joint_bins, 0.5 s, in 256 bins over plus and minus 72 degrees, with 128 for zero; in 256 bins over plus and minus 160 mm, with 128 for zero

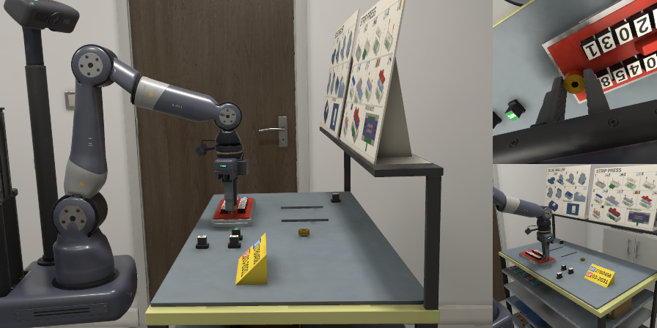R joints 5 15 92 0 73 -165, 438 -33 63, 0 0 -100, 34 94 0, 24. Torso joints 363. Base. Camera 351 -1225 342, 11 98 -15, 99 -11 -4

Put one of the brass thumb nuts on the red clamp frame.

128 129 130 128 125 128 37 128 128 128 128
